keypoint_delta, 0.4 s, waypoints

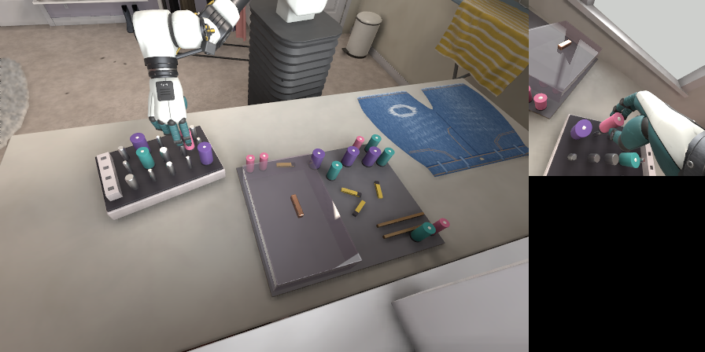R -164 446 424, 1 100 0, 19 0 -98, 13, tips 15 35 123, 25 66 126, 6 58 124, -10 43 56, -22 42 51. Base. Camera 621, 6 82 57, 100 -8 0

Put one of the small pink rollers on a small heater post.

R493506499501501486496501511t503513496i496485496m500501501r500500500l500500500 B500500499
